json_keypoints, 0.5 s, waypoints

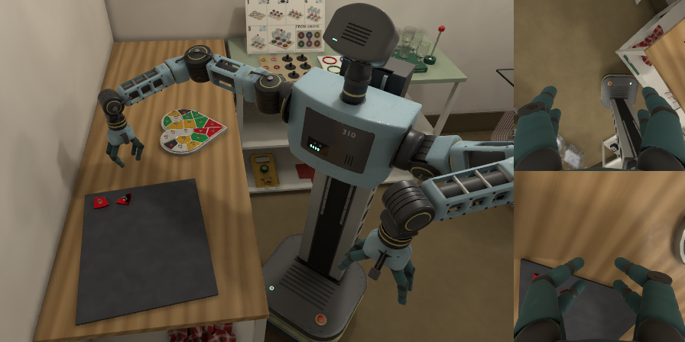R 332 -637 77, 1 7 -100, -95 30 1, 40, tips 19 -28 131, 19 28 131, -19 28 131, -19 -28 131. L 406 245 285, 0 0 -100, 0 -100 0, 112, tips 19 66 131, 19 -66 131, -19 -66 131, -19 66 131. Base. Camera 912 262 995, -60 -38 -70, -57 82 4
{"right": {"points": [329.8, -645.7, 196.8, 360.3, -646.0, 76.9, 302.9, -628.2, 77.4], "thumb": [18.8, -28.1, 131.4], "index": [18.6, 28.3, 130.6], "middle": [-18.6, 28.4, 130.8], "ring": [-18.6, -28.4, 131.0]}, "left": {"points": [405.8, 244.9, 405.2, 405.6, 179.2, 285.2, 405.7, 310.9, 285.3], "thumb": [18.6, 66.1, 131.0], "index": [18.6, -66.1, 131.0], "middle": [-18.6, -66.1, 131.0], "ring": [-18.6, 66.1, 131.0]}, "base": [0.0, 0.0, 0.000]}

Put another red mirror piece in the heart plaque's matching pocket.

{"right": {"points": [475.9, -606.2, 175.6, 505.1, -616.7, 55.7, 455.7, -581.3, 56.0], "thumb": [18.8, -28.0, 131.4], "index": [18.6, 28.5, 130.7], "middle": [-18.6, 27.8, 131.2], "ring": [-18.6, -27.7, 131.4]}, "left": {"points": [405.7, 245.1, 405.2, 405.6, 179.1, 285.2, 405.6, 310.8, 285.2]}, "base": [0.0, 0.1, 0.000]}
